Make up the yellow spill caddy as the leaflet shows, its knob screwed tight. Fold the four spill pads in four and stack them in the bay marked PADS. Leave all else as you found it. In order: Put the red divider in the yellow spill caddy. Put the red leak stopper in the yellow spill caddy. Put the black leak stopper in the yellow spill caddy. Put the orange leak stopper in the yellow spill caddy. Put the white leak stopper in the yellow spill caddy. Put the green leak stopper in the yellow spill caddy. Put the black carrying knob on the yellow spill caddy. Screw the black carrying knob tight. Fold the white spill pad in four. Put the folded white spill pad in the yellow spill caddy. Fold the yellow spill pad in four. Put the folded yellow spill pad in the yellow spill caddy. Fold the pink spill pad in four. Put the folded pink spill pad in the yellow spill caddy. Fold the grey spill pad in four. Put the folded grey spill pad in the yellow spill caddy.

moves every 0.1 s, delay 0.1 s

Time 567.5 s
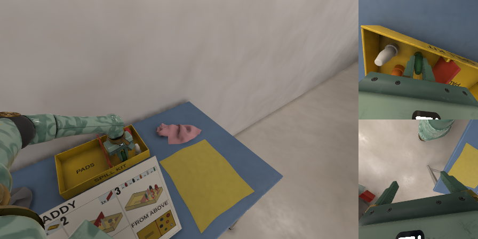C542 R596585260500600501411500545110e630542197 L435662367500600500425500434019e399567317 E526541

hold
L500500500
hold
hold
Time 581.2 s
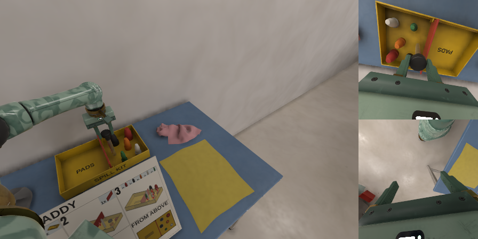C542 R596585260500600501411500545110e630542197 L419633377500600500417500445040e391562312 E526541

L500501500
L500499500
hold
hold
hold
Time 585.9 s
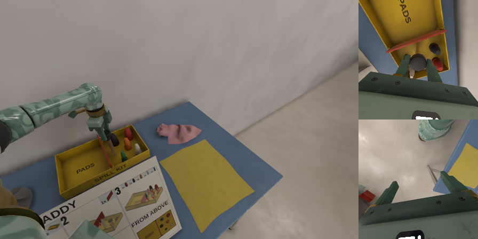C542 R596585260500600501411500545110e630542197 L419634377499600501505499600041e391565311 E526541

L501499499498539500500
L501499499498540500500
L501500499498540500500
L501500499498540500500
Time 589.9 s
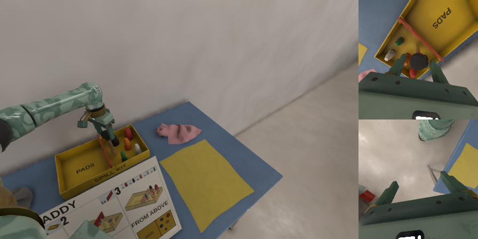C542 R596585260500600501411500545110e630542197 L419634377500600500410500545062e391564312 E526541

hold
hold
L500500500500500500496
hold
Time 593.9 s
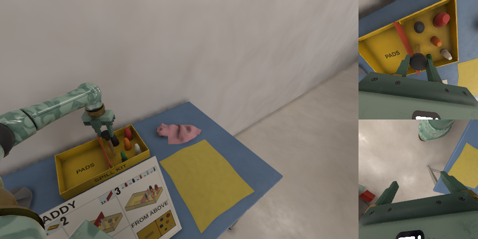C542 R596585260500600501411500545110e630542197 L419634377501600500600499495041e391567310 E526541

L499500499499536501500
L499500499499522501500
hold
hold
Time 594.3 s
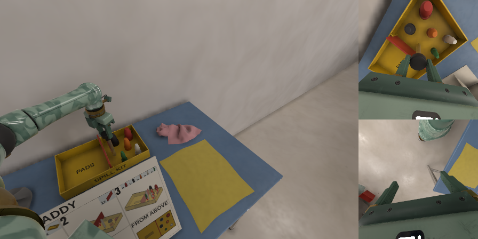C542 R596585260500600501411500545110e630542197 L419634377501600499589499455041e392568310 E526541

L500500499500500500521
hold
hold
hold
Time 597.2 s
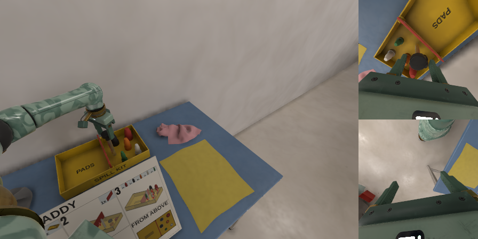C542 R596585260500600501411500545110e630542197 L419634377499600500411499545054e391565311 E526541

L500499500500500500496
L500499500
L500500500500500500496
hold
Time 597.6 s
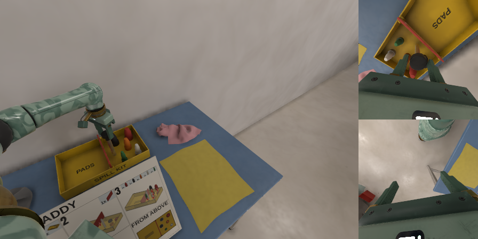C542 R596585260500600501411500545110e630542197 L419634377499600500411499545046e391565311 E526541

L500499500500500500496
hold
L500499500500500500496
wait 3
L499500500500500500496
hold
hold
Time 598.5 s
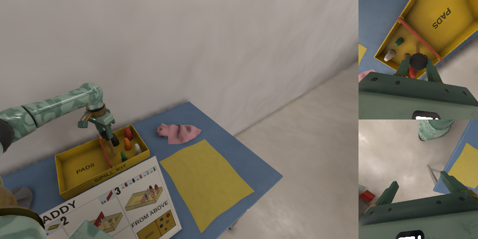C542 R596585260500600501411500545110e630542197 L419634377499600500411499545041e392565312 E526541

hold
L500500500500511500500
L500500500500527500500
L500500500499536500500
L499500499499539500500
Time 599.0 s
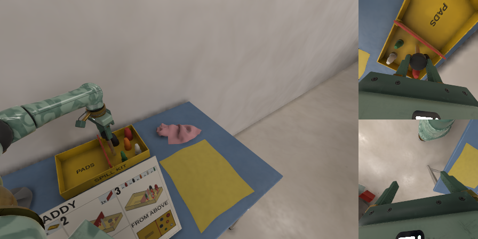C542 R596585260500600501411500545110e630542197 L419634377499600500421499561041e391565311 E526541

L499500499499540500500
L500500499499539500500
L500500499498539500500
L500500499498539500500
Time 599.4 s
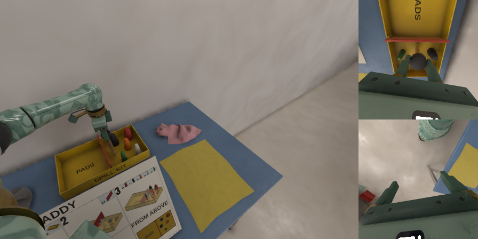C542 R596585260500600501411500545110e630542197 L419634377499600502469498595041e391565311 E526541

L500500499498539500500
L499500499498540500500
L499500499498540500500
L499500499498539500500
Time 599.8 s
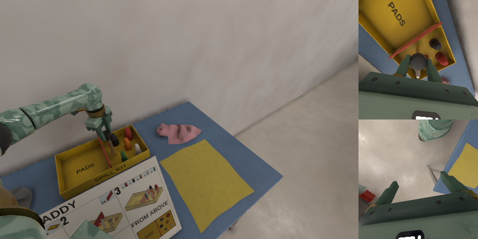C542 R596585260500600501411500545110e630542197 L419634377500600502528498596041e391566310 E526541

L500500499498539501500
L500499499499539501500
L500500499499539501500
L500500499498540501500
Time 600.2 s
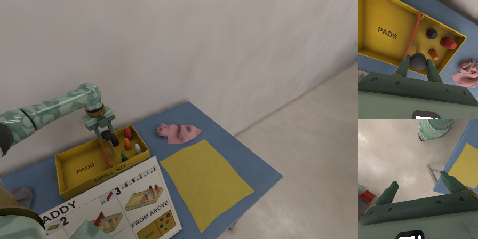C542 R596585260500600501411500545110e630542197 L419634377501600501577498564041e391567310 E526541

L500500499498540501500
L499500499499539501500
L499500499499539500500
L499500499499539501500
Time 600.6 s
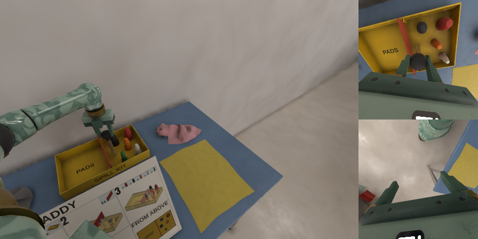C542 R596585260500600501411500545110e630542196 L419634377501600501600499509041e391567310 E526541

L500499500499539501500
L500499500499529500500
L500499500499513500500
hold
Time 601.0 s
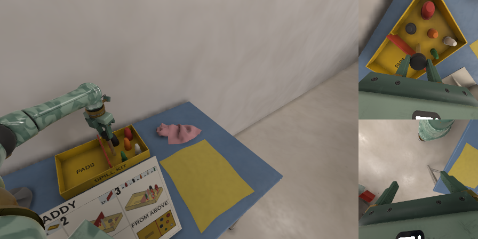C542 R596585260500600501411500545110e630542197 L419634377501600500590499457041e392568310 E526541

hold
L500500500500500500521
hold
hold
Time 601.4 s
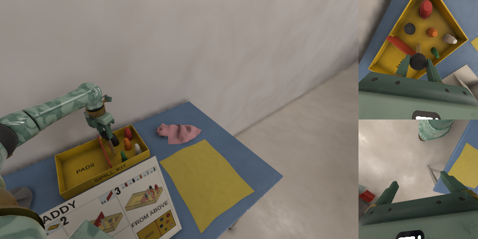C542 R596585260500600501411500545110e630542197 L419634377501600499589499455052e392569311 E526541

hold
L500499499
hold
hold
hold
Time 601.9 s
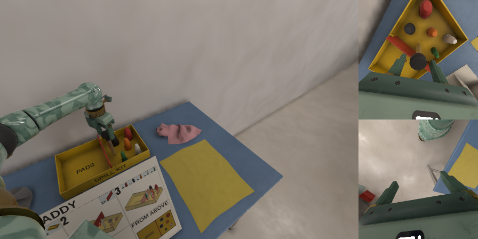C542 R596585260500600501411500545110e630542197 L419634377501600499589499455062e392568310 E526541

L500500500500484500500
L500500500501460500500
L500500500502446500500
L500499500502442500500
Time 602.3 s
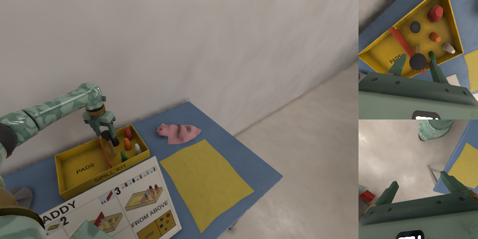C542 R596585260500600501411500545110e630542197 L419634377501600500600499492062e392568310 E526541

L500499500501441500500
L500500500501440500500
L500500500501440500500
L500499500502441500500
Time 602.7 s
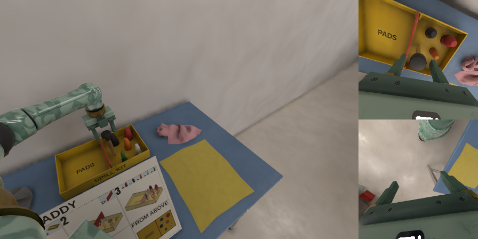C542 R596585260500600501411500545110e630542197 L419634377501600501568499573062e392567310 E526541

L500499499502441500500
L500499499501441500500
L499499500501441500500
L499500500501441500500
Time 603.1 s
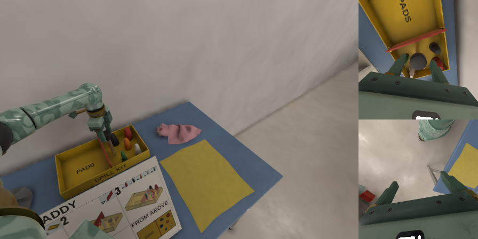C542 R596585260500600501411500545110e630542197 L419634377500600501486499599062e391566311 E526541

L500500499502441500500
L500500499502441500500
L500499500501456499500
L500499500500480499500
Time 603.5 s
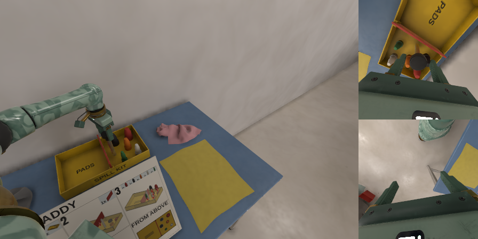C542 R596585260500600501411500545110e630542197 L419634377498600501420498560062e391565311 E526541

hold
hold
hold
L500500500500501500496
hold
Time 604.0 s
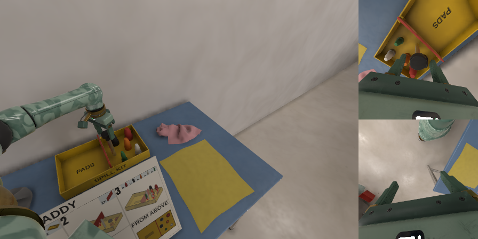C542 R596585260500600501411500545110e630542197 L419634377499600500411499545062e391565311 E526541

L500500500500500500496
L499499499500500500496
L499499499500500500496
L500500500500500500496
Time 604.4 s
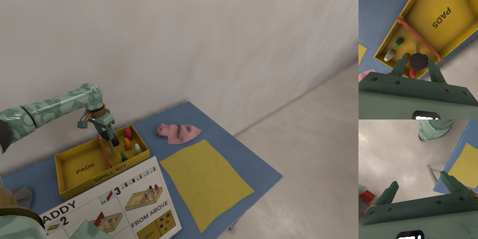C542 R596585260500600501411500545110e630542197 L419634377499600500411499545052e391565311 E526541

L500500500500500500496
L500499500500500500496
L500499500500500500496
L500500499500500500496
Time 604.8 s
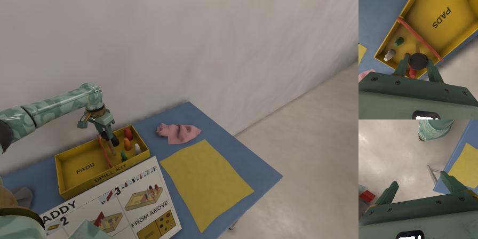C542 R596585260500600501411500545110e630542197 L419634377499600500411499545044e391565311 E526541

L500500499500500500496
L499500500500500500496
hold
L499500500500500501496
hold
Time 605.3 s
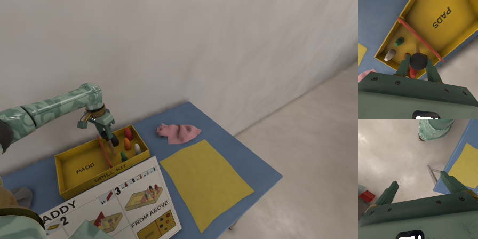C542 R596585260500600501411500545110e630542197 L419634377499600500411499545041e391565311 E526541

hold
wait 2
L500500500500504500500
L500500500500518500500
L500500500500532500500
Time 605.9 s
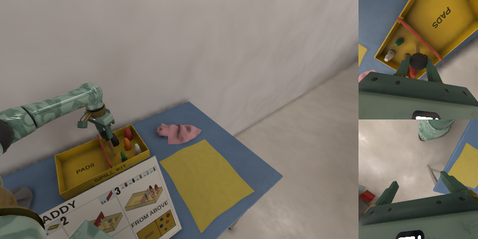C542 R596585260500600501411500545110e630542197 L419634377499600500412499547041e391565311 E526541

L500500500499538500500
L500500500499539500500
L500500500499540500500
L500500499499539500500
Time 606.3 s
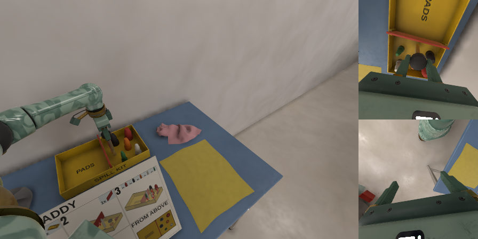C542 R596585260500600501411500545110e630542197 L419634377499600501442499581041e391566311 E526541

L500500499499539500500
L500500499498540500500
L500500499498539500500
L500500499498539500500
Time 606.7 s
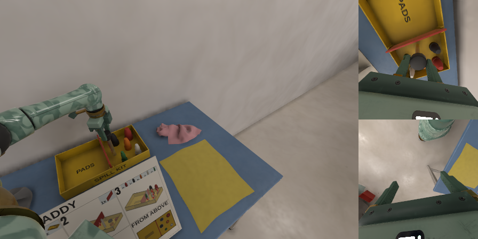C542 R596585260500600501411500545110e630542197 L419634377500600502506498600041e391566310 E526541

L500500499498539500500
L499500499498539501500
L499500499498539501500
L499500499498540501500
